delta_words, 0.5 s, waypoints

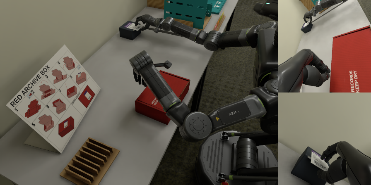R -26 783 1474, -60 71 37, -61 -71 36, 28, tips 15 25 125, 24 68 125, 6 68 126, -9 40 66, -21 39 60. L 8 713 805, 0 100 0, -2 0 -100, 0, tips 14 -40 124, 22 -49 125, 4 -50 125, -13 -51 122, -27 -53 109. Base. Camera 1647, -2 69 72, 100 3 0

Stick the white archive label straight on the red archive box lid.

R right 0 tipaway 0 close 15t500508499i500493500m500492499r500500500l501500500 L right 0 open 1t500496499i500498500m500500500r500500500l500500500 B500500500
